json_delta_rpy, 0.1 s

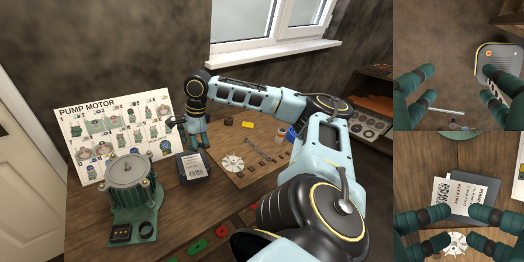R 401 -381 173, 4 10 -99, 93 -38 0, 16, tips 19 -15 108, 19 17 108, -19 16 108, -19 -16 108. L 303 400 241, 0 0 -100, 0 -100 0, 56, tips 19 36 131, 19 -36 131, -19 -37 131, -19 36 131. Base. Head -49 37. Camera 108 -66 573, 52 -60 -61, -76 -65 0

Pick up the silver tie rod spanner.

{"right": {"position": {"x": -7.5, "y": -19.8, "z": -6.5}, "rotation": {"roll": -0.3, "pitch": 0.3, "yaw": 5.5}, "grip": 0.16}, "left": {"position": {"x": 0.0, "y": -0.4, "z": 0.1}}}
